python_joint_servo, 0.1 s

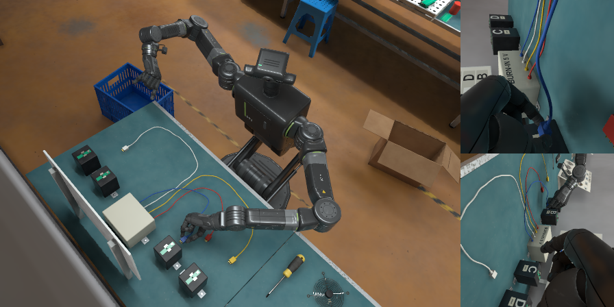R joints 93 108 -58 116 136 -64 -97, 401 -402 193, 71 0 -71, 1 100 0, 72, tips 15 -12 123, 15 106 124, 6 43 74, -10 40 67, -22 39 60. L joints 100 51 -90 95 92 -33 -63, 654 160 49, 71 -1 -71, 0 100 -1, 6, tips 15 -32 124, 16 -60 125, 6 -45 63, -10 -43 56, -22 -42 51. Torso joints 147. Base. Camera 943 493 1221, -47 -34 -82, -70 70 11
right.servo_j([1.629, 1.887, -1.011, 2.022, 2.371, -1.109, -1.690])
right.gripper.move(0.072)
right.move_thumb(0.015, -0.012, 0.123)
right.move_index(0.015, 0.106, 0.124)
right.move_middle(0.006, 0.043, 0.074)
right.move_ring(-0.010, 0.040, 0.067)
right.move_little(-0.022, 0.039, 0.060)
left.servo_j([1.751, 0.885, -1.565, 1.662, 1.607, -0.567, -1.099])
left.gripper.move(0.006)
left.move_thumb(0.015, -0.032, 0.124)
left.move_index(0.016, -0.060, 0.125)
left.move_middle(0.006, -0.045, 0.063)
left.move_ring(-0.010, -0.043, 0.056)
left.move_little(-0.022, -0.042, 0.051)
torso.move(0.147)
base.move(0.000, 0.000, 0.000)

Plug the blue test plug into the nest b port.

right.servo_j([1.630, 1.888, -1.011, 2.023, 2.372, -1.108, -1.691])
right.move_little(-0.021, 0.039, 0.060)
left.servo_j([1.746, 0.871, -1.558, 1.635, 1.623, -0.570, -1.122])
left.gripper.move(0.000)
left.move_thumb(0.017, -0.046, 0.120)
left.move_index(0.018, -0.047, 0.121)
left.move_ring(-0.010, -0.044, 0.055)
left.move_little(-0.021, -0.041, 0.051)
